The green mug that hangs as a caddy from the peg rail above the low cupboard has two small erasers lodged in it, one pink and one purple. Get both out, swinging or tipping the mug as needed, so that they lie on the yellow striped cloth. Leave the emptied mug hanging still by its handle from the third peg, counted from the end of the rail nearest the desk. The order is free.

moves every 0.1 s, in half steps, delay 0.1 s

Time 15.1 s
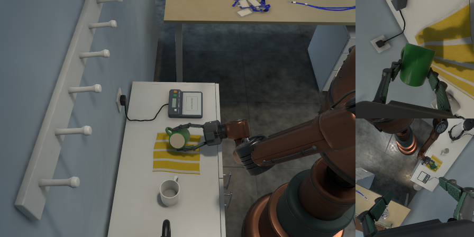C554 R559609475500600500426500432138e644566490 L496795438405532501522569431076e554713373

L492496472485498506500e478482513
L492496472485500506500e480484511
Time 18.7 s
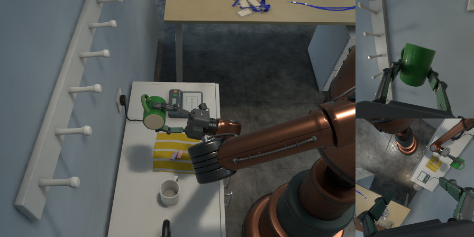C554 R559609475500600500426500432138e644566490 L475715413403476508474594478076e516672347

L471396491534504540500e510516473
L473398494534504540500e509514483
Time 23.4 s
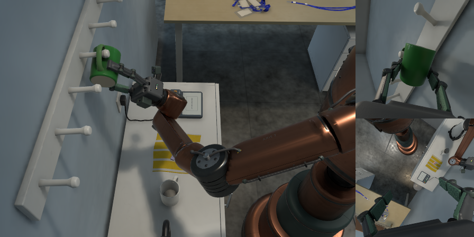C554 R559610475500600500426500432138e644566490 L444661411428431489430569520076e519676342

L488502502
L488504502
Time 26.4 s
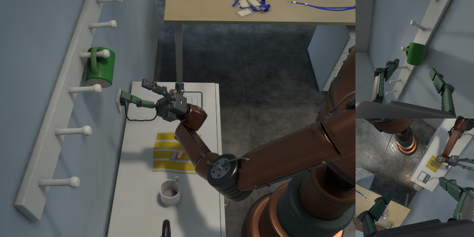C554 R559609475500600500426500432138e644566490 L463685415428431489430569520098e531695346

hold
hold
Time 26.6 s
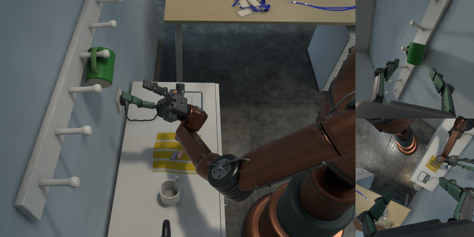C554 R559609475500600500426500432138e644566490 L463686415429431489430569520098e531696346

hold
L500498500
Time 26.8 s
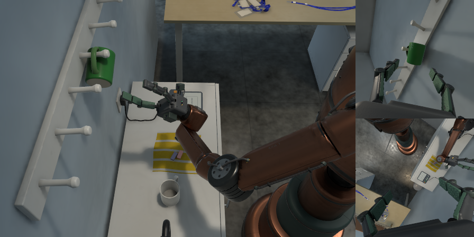C554 R559609475500600500426500432138e644566490 L463686415429431489430569520098e531696346

hold
hold
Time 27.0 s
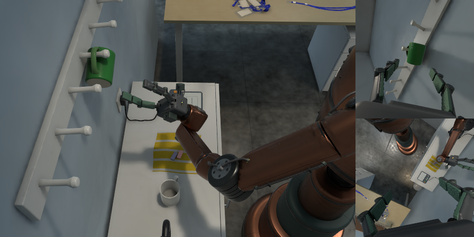C554 R559609475500600500426500432138e644566490 L463686415429431489430569520098e531696346

hold
hold
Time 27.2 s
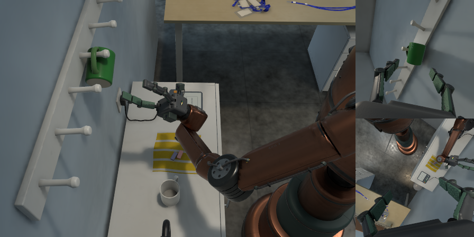C554 R559609475500600500426500432138e644566490 L463686415429431489430569520098e531696346

done
